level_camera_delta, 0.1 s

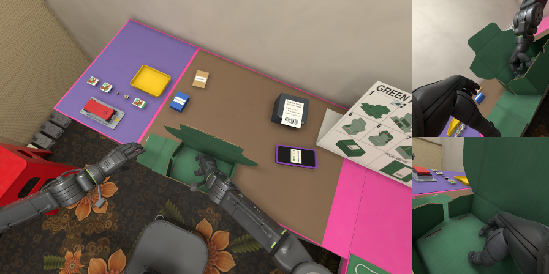R -20 739 125, -44 90 2, 5 0 100, 23, tips 13 15 104, 13 64 105, 5 36 62, -9 33 55, -18 33 50. L -231 649 133, 36 87 34, -63 50 -59, 81, tips 14 8 104, 18 -89 104, 3 -83 106, -10 -85 103, -24 -81 89. Base. Camera 1556, 2 95 32, 100 -2 0

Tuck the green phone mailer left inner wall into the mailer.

R500509500500500500499t494501500i500501500m500500499r500500500l500500500 L500501501500500500500t500503499i501499500m500494499r500495499l500495498 B500500500
